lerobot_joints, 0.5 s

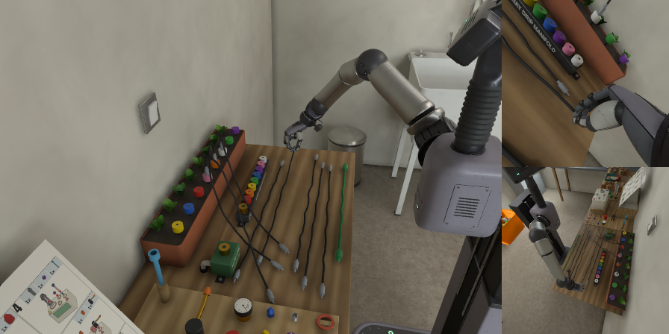R joints 134 30 -31 85 -115 32 83, 498 -443 46, -4 2 -100, 100 6 -4, 6, tips 13 29 105, 20 47 106, 5 49 106, -8 35 49. Torso joints 730. Base. Camera 325 809 808, 22 -80 -56, -97 -24 -5
{"j1.pos": 133.6, "j2.pos": 29.8, "j3.pos": -30.7, "j4.pos": 85.5, "j5.pos": -115.4, "j6.pos": 32.0, "j7.pos": 82.6, "grip.pos": 7, "thumb_x.pos": 12.8, "thumb_y.pos": 29.4, "thumb_z.pos": 105.3, "index_x.pos": 20.2, "index_y.pos": 46.6, "index_z.pos": 105.8, "middle_x.pos": 5.2, "middle_y.pos": 48.9, "middle_z.pos": 105.9, "ring_x.pos": -8.4, "ring_y.pos": 34.6, "ring_z.pos": 49.3, "t1.pos": 729.9, "forward.pos": 0.0, "left.pos": 0.0, "turn_left.pos": 0.0}

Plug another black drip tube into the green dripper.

{"j1.pos": 143.8, "j2.pos": 32.2, "j3.pos": -43.6, "j4.pos": 89.6, "j5.pos": -121.8, "j6.pos": 59.8, "j7.pos": 101.3, "grip.pos": 0, "thumb_x.pos": 13.9, "thumb_y.pos": 45.2, "thumb_z.pos": 99.7, "index_x.pos": 18.4, "index_y.pos": 39.3, "index_z.pos": 103.2, "middle_x.pos": 5.1, "middle_y.pos": 40.4, "middle_z.pos": 102.4, "ring_x.pos": -8.4, "ring_y.pos": 34.6, "ring_z.pos": 50.3, "t1.pos": 730.2, "forward.pos": 0.0, "left.pos": -0.2, "turn_left.pos": 0.0}
